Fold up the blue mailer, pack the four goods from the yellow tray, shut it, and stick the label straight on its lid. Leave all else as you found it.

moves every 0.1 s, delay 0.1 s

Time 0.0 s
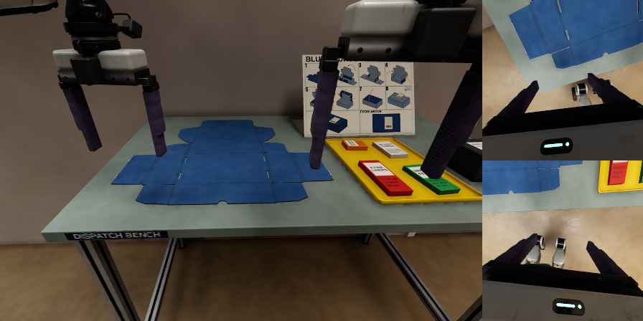C531 R540535308500600500599500484128e588482252 L443547342500600500599500485128e402496282 E509530

hold
R500498500 L500498500
R500494500e500494500 L500494500e500494500
R500489500e500488500 L500489500e500488500
R500484500e500483500 L500484500e500483500
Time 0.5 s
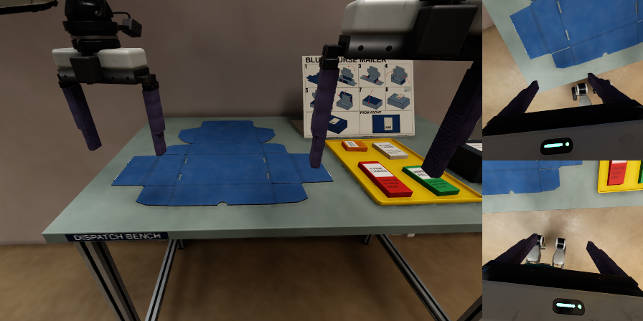C531 R540535308500600500599500485128e588483251 L443547342500600500599500485128e402497281 E509530

R500480500e500481500 L500480500e500481500
R500475500e499479500 L500475500e501479500
R500476500e499479500 L500476500e501479500
R500479500e500480500 L501479500e500479500
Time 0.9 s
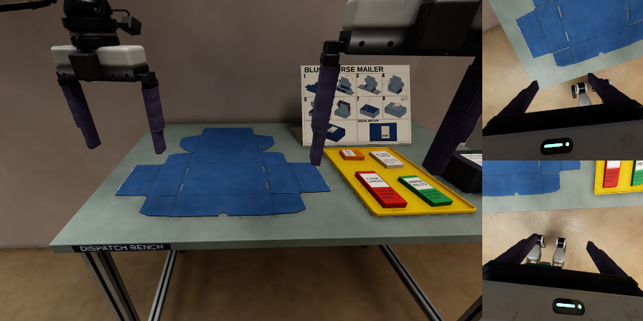C531 R540534308500600500599500484128e588483252 L443546342500600500599500485128e402497282 E509530

R500479500e500480500 L500479500e500479500
R500480500e500480500 L500480500e500480500
R500481500e500480500 L500480500e500480500
R500480500e500480500 L500480500e500480500
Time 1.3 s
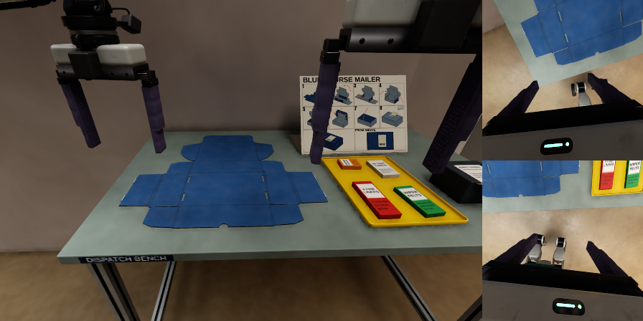C531 R540534308500600500599500484128e587483252 L443546342500600500599500485128e402497282 E509530

R500481500e500480500 L500481500e500480500
R500481500e500480500 L500481500e500480500
R500480500e500480500 L500480500e500480500
R500480500e500480500 L500480500e500480500
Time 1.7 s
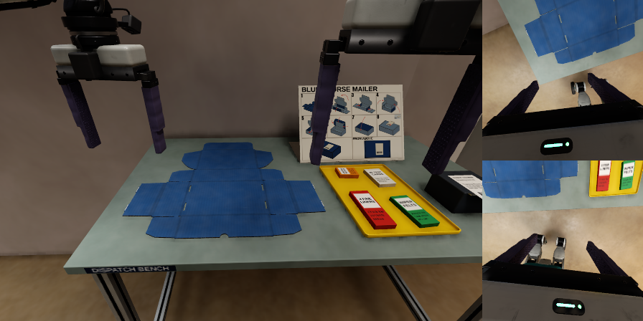C531 R540534308500600500599500484128e587483252 L443546342500600500599500485128e402497281 E509530

R500481500e500480500 L500481500e500481500
R500480500e500480500 L500480500e500481500
R500480500e500480500 L500480500e500480500
R500480500e501480500 L500481500e500480500
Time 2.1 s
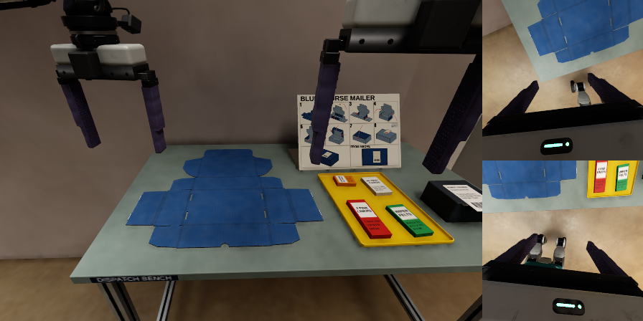C531 R540534308500600500599500484128e587481252 L443546342500600500599500485128e402496281 E509530

R500481500e501480500 L500481500e500480500
R500482500e501480500 L500482500e499481500
R500486500e502481500 L500486500e498482500
R501492500e502488500 L500492500e498488500
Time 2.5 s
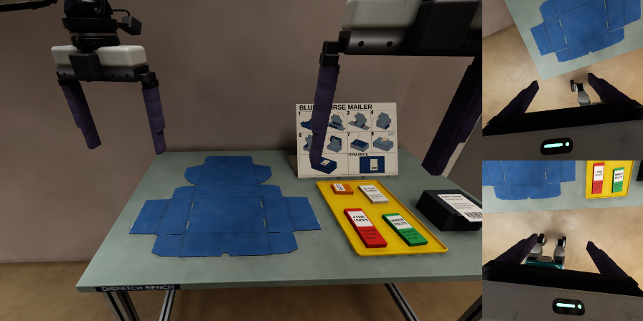C531 R540534308500600500599500484128e587482252 L443546342500600500599500485128e402496282 E509530

hold
hold
hold
R499499500
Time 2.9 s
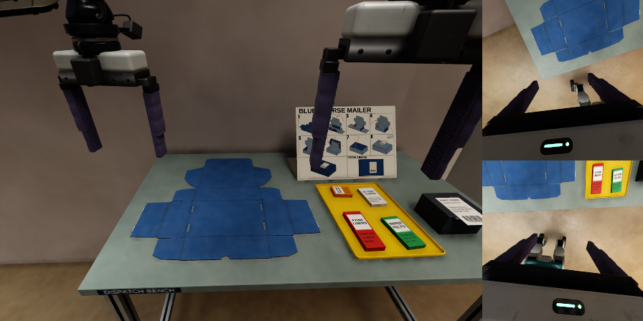C531 R540536308500600500599500484128e588482252 L443548342500600500599500485128e402496281 E509530

hold
B502500501
B509500506
B522500514
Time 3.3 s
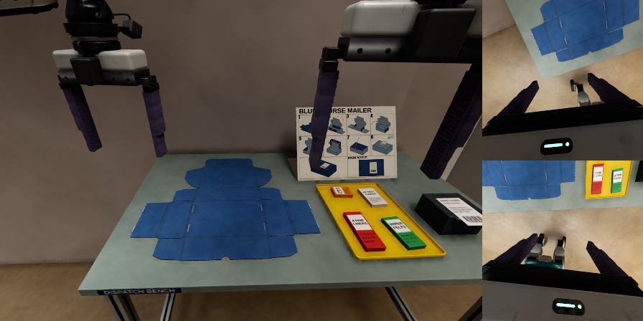C531 R540535308500600500599500484128e588482251 L443547342500600500599500485128e402496282 E509530

B536501523
L499502503 B547501530
B555502535
B559502537
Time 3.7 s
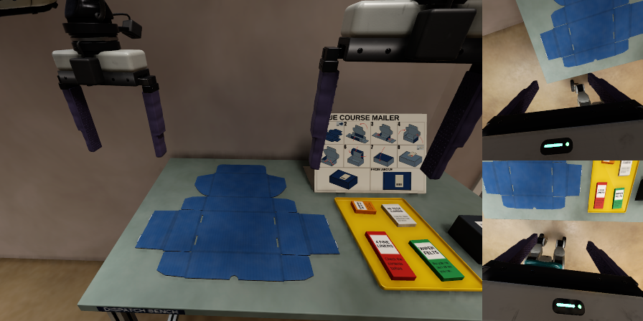C531 R540535308500600500599500484128e588482247 L443547342500600500599500485128e402496280 E509530

R499500500 B559502537
B556502536
B549502532
B540501526
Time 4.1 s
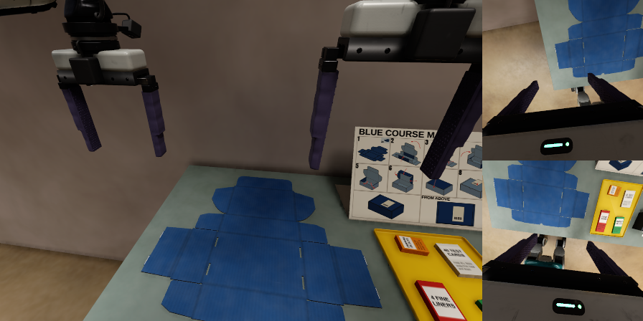C531 R540536308500600500599500484128e588482251 L443547342500600500599500485128e401496281 E509530

B528500518
R501499498 L501499499 B515500510
hold
hold
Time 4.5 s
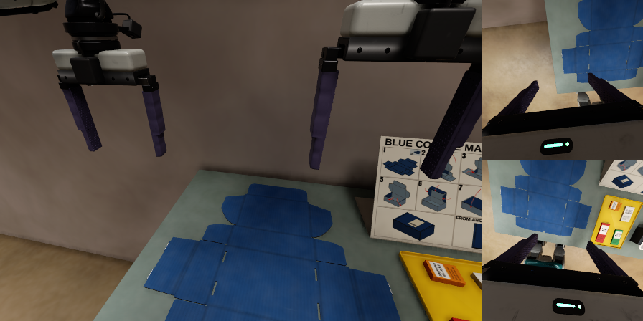C531 R540536308500600500599500484128e588482251 L443548342500600500599500485128e402496281 E509530

L500499498
hold
hold
hold
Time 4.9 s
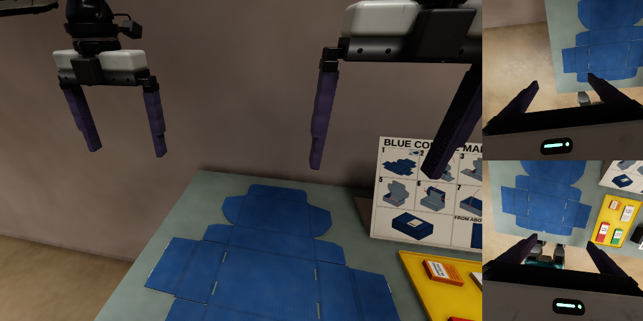C531 R540536308500600500599500484128e588482252 L443548342500600500599500485128e402496282 E509530

hold
E499502
E494519
E485547
E477573
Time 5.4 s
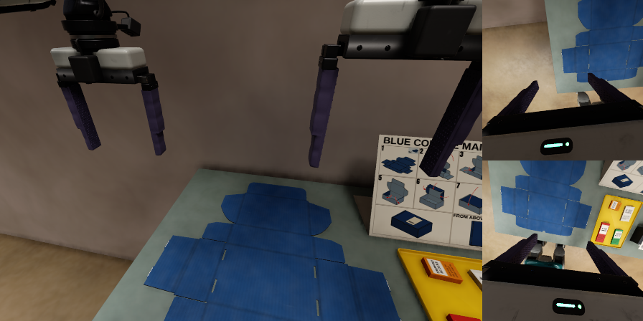C532 R539535308500600500599500485128e588481252 L442547342500600500599500485128e401496281 E509531

E474584
E477573
hold
hold
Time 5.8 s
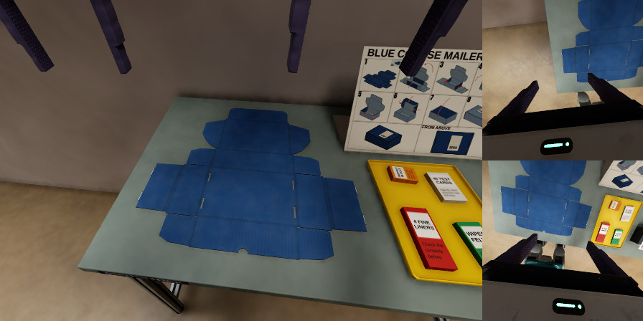C550 R530527316500600500600500495128e584474266 L430539340500600500600500496128e396488275 E503550

hold
hold
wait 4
L501501500
L503502500500500499500
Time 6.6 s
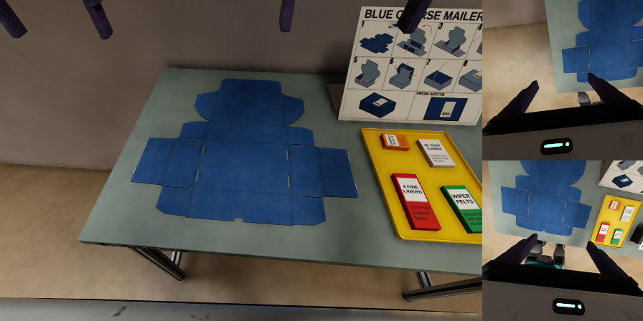C555 R528526318500600500600500498128e584472269 L428538340500600500600500498128e395487274 E502554

L505504501499499498500
L508506501499498497500
L511508501499498496500
L513509501499498496500e498509506
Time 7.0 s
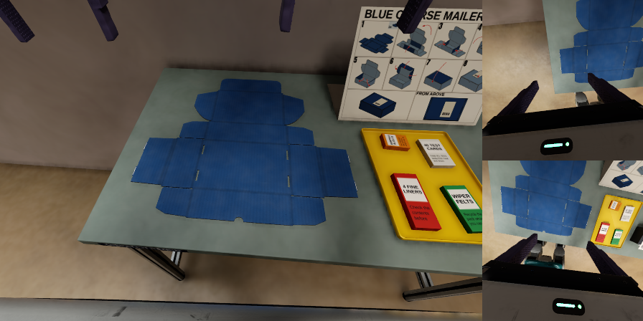C554 R528526318500600500600500498128e584472269 L429539340502600499600498499128e395487275 E502554

L515511501498497495500
L517513501498496494500
L520513501497496493500e499512507
L522514500496495492500e499515509
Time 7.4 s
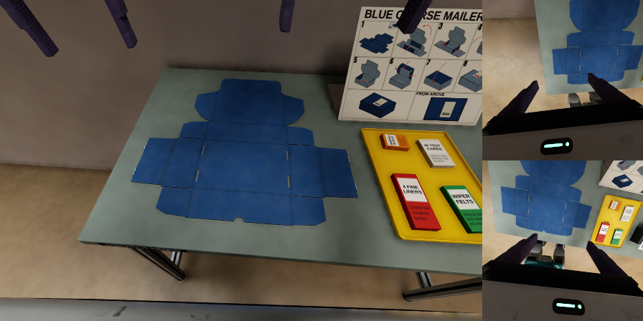C555 R528526318500600500600500498128e584472269 L437544340510599497599490504128e395491277 E502554

L524515500496494491500e497516508
L526515499496493490500e496517508
L527515497494493490500e497519508
L529515497493492489500e498520508
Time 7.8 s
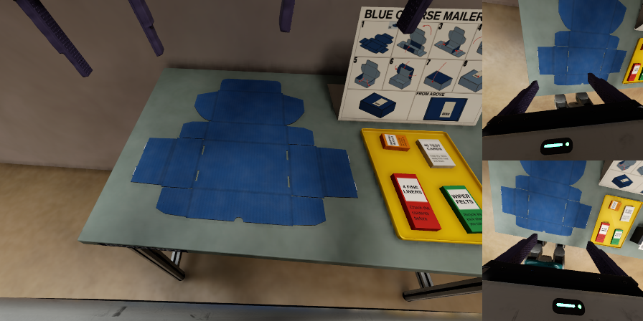C555 R528526318500600500600500498128e584472269 L446550340522597493597479513128e394498281 E502554

L530514497493490488500e497522508
L531513495491490487500e496523506
L531511495490489487500e497525507
L531510495489488487500e496526505
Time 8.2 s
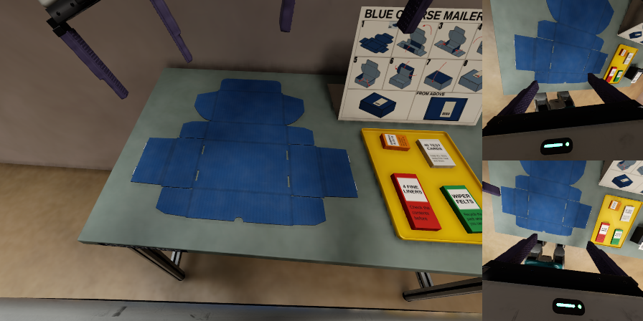C555 R528526318500600500600500498128e584472269 L461557338542590486588464531128e393508285 E502554

L530508495487487486500e496528504
L529506495485486486500e496530503
L527504496484485486500e496530502
L525501497483484485500e494531499
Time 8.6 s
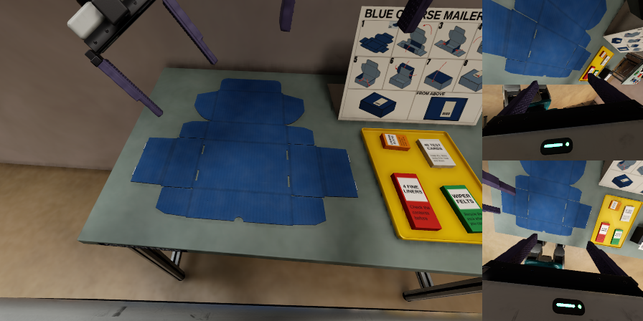C555 R528526318500600500600500498128e583472269 L475561336563575480570456556128e392520287 E502554

Re500500500 L523499498481484485500e495533498
L520497500479484485500e495534495
L517495503477483485500e496534494
L516490505475483483500e496533492
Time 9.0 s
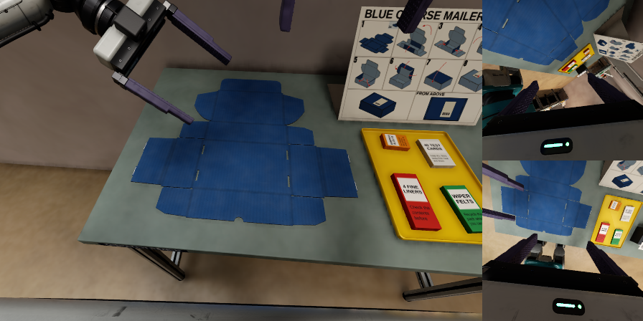C555 R528526318500600500600500498128e583472269 L485561336583553480544464582128e389534286 E502554

L516483507473483480500e497533491
L515474511470483476500e499537489
L511467517467484473500e501536488
L503465523464484471500e502535487
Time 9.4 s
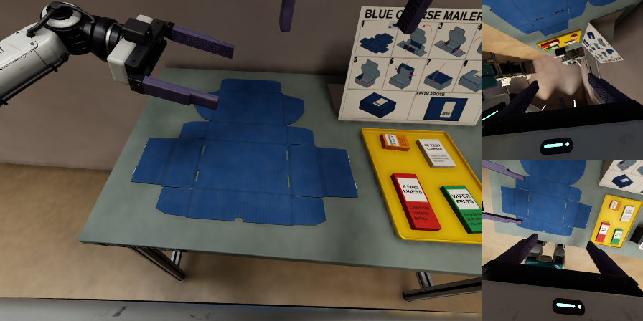C555 R528526318500600500600500498128e584472269 L492553339598517489512495599128e388549282 E502554

L491467530462484470500e502536483
L478474536460485469500e502536480
L466484541458486468500e502535477
L455497543457487467500e503535474
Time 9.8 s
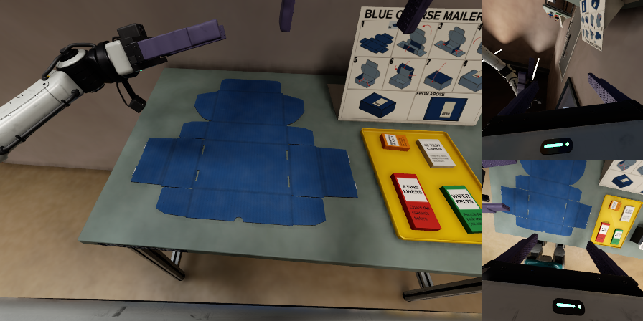C555 R528526318500600500600500498128e584472269 L490540350597478512499543590128e389564275 E502554

L446510543457488466500e503532471
L439525540457489465500e503530469
L433539535457490464500e503528466
L430552528457491463500e503526463
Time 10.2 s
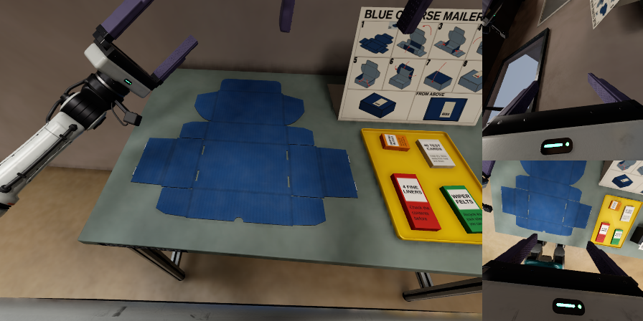C555 R528526318500600500600500498128e584472269 L465543371568455558525589539128e389578263 E502554

L428564520456491460500
L433572513454492456500
L453566507455496454500
L480551504459501454500
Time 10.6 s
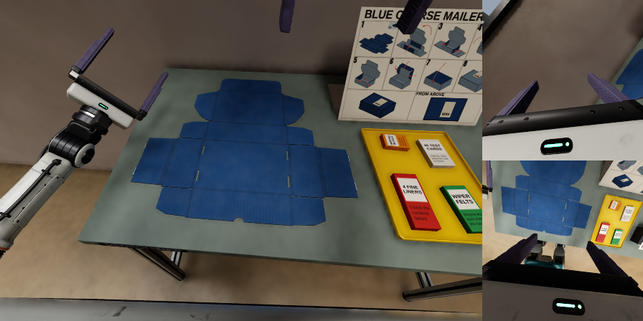C555 R528526318500600500600500498128e584472269 L433571380536476590575565488128e389587247 E502554

L505537501462504456500
L523529497463507458500e497496506
L535525490463509460500e497494511
L548522485462511465500e498491517
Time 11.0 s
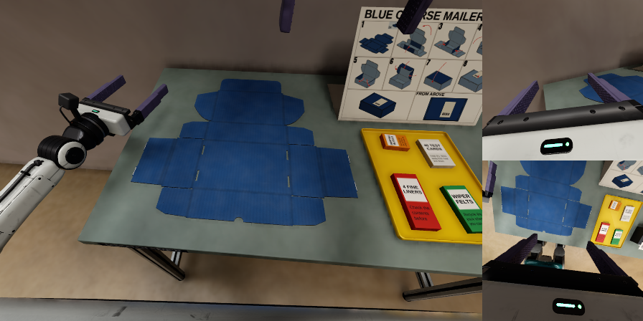C555 R528526318500600500600500498128e584472269 L433589380536509593593487466128e387585245 E502554

L558516486466514478500
L559510493476516493500
L553505500486517504500
L547500503492517510500e516486542
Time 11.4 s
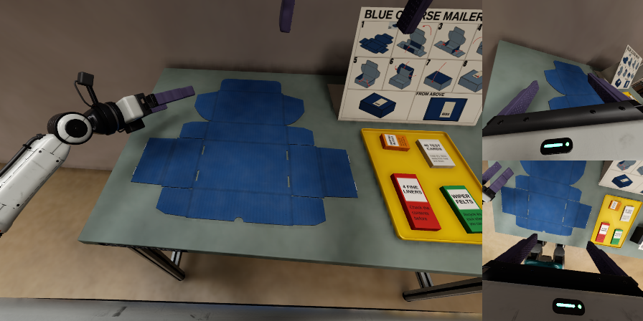C554 R528526318500600500600500498128e584472269 L456596375559534573573440469128e390582257 E502554

L542497501495516512500e516482540
L538495499496515513500e518480537
L534493497496515514500e519477536
L528492496496515514500e518475534
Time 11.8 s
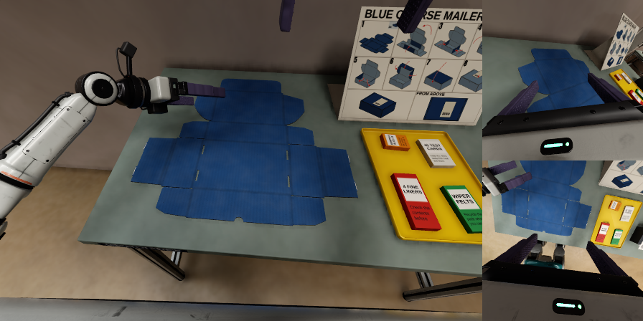C555 R528526318500600500600500498128e583472269 L476596376568552552573448456128e397575274 E502554

L523490495497514515500e518473531
L518488495498513516500e518470528
L512486495498511516500e517468525
L507486494498510516500e517469522
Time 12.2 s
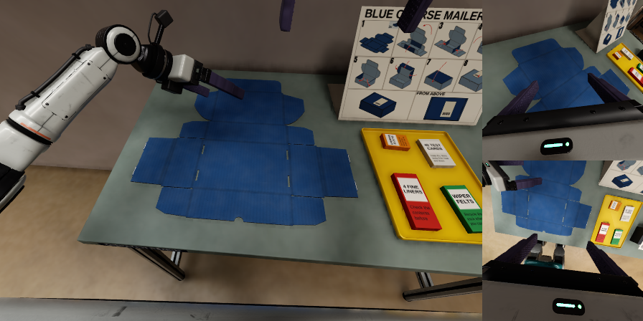C555 R528526318500600500600500498128e583472269 L487591374563569535573463442128e405563288 E502554

L502487494497509516500e517469519
L497490495496506517500e516466517
L490497495494502516500e513466514
L482506495491496514500e509472509
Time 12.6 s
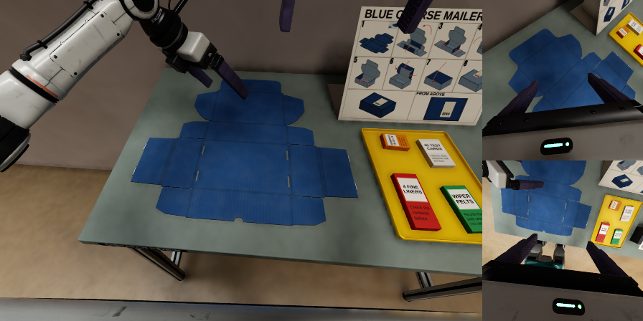C555 R528526318500600500600500498128e583472269 L488586371548585524572478434128e412548297 E502554

L476513495489491512500e507480506
L474517496489489510500e505485504
L473517497490488509500e502485502
L473514498492487508500e501486502
